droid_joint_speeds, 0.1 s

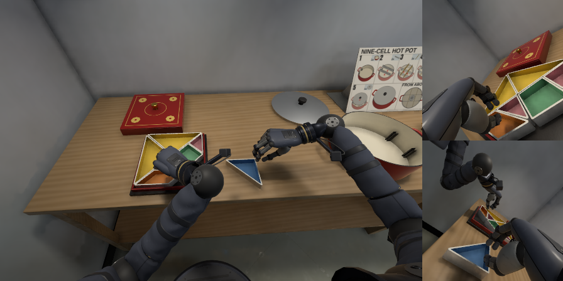R joints 20 48 -13 98 112 -81 -68, 456 -219 87, 2 47 -88, 5 88 47, 16, tips 15 31 124, 24 62 125, 6 62 125, -10 40 66, -21 39 59. L joints 17 -4 -50 117 -61 -115 54, 454 89 94, 31 31 -90, -68 -59 -44, 14, tips 15 -32 124, 24 -61 126, 6 -61 126, -10 -41 66, -22 -40 59. Torso joints 650. Base. Camera 128 -9 560, 67 -7 -74, -11 -99 0

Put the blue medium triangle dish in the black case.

[-0.08, -0.02, 0.00, -0.04, -0.02, 0.02, -0.11, 0.84, 0.000, 0.000, 0.000, 0.000, 0.000, 0.000, 0.000, 0.000, 0.000, 0.000, 0.000, 0.000, 0.000, 0.000, 0.000, 0.51, 0.13, 0.42, -0.08, 0.76, 0.09, 0.03, 0.85, 0.000, 0.000, 0.000, 0.000, 0.000, 0.000, 0.000, 0.000, 0.000, 0.000, 0.000, 0.000, 0.000, 0.000, 0.000, 0.002, 0.000, 0.000, 0.00]
